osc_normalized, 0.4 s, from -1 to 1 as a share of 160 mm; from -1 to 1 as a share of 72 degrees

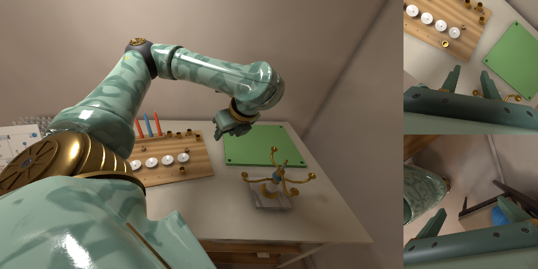R 304 -399 771, 0 0 -100, 58 -82 0, 110. L 400 290 1083, 10 41 -91, 97 -25 0, 44. Base. Head 50 41. Camera 117 65 1390, 48 58 -66, 77 -64 0

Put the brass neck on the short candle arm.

[0.000, 0.000, 0.000, 0.000, 0.000, 0.000, -1.00, -0.266, 0.364, -0.134, 0.002, 0.000, 0.227, 0.21, 0.000, 0.000, 0.000, 0.000, 0.000]
